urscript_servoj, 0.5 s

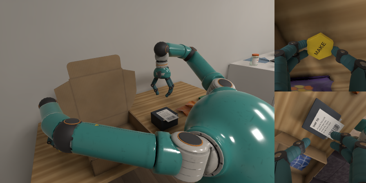R joints 140 74 -65 122 125 -102 -103, 365 -142 1009, 0 0 -100, -99 -14 0, 40, tips 0 -29 145, 12 28 146, -12 28 146. L joints 126 62 -96 56 -70 81 69, 682 302 846, 7 -6 -100, 65 76 0, 45, tips 0 30 145, 12 -32 147, -12 -32 146. Torso joints 323. Base. Camera -6 556 1362, 57 -73 -39, -81 -58 -9
servoj([2.4403, 1.2864, -1.1383, 2.1333, 2.1887, -1.7799, -1.7891]) # right
rq_move(174) # right
set_thumb([0.000, -0.029, 0.145]) # right
set_index([0.012, 0.028, 0.146]) # right
set_middle([-0.012, 0.028, 0.146]) # right
servoj([2.2004, 1.0836, -1.6672, 0.9810, -1.2254, 1.4187, 1.1986]) # left
rq_move(164) # left
set_thumb([0.000, 0.030, 0.145]) # left
set_index([0.012, -0.032, 0.147]) # left
set_middle([-0.012, -0.032, 0.146]) # left
set_torso([0.323])
set_base([0.000, 0.000, 0.0000])

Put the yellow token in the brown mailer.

rq_move(173) # right
set_thumb([0.000, -0.030, 0.145]) # right
set_index([0.012, 0.029, 0.146]) # right
set_middle([-0.012, 0.029, 0.147]) # right
servoj([2.2305, 1.1120, -1.6567, 0.9974, -1.2196, 1.4544, 1.1976]) # left
rq_move(194) # left
set_thumb([0.000, 0.015, 0.141]) # left
set_index([0.012, -0.019, 0.144]) # left
set_middle([-0.012, -0.018, 0.143]) # left
set_base([0.000, 0.000, -0.0001])
